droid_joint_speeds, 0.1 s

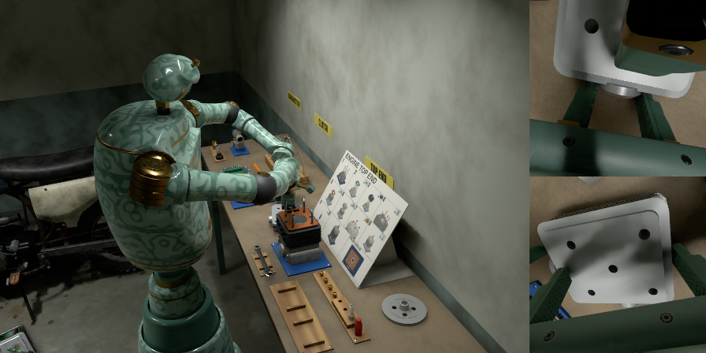R joints 77 -18 -101 57 -120 73 57, 407 202 54, -1 24 -97, 1 -97 -25, 110. L joints 64 64 -88 104 -119 68 111, 404 298 23, 0 -24 -97, -100 -2 0, 41. Torso joints 353. Base. Camera 380 -1330 976, -3 89 -45, 100 0 -6

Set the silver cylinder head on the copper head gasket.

[0.00, 0.00, 0.00, 0.00, 0.00, 0.00, 0.00, 0.00, 0.01, 0.00, 0.00, 0.00, -0.02, 0.01, 0.02, 0.71, 0.000, 0.000, 0.000, 0.00]
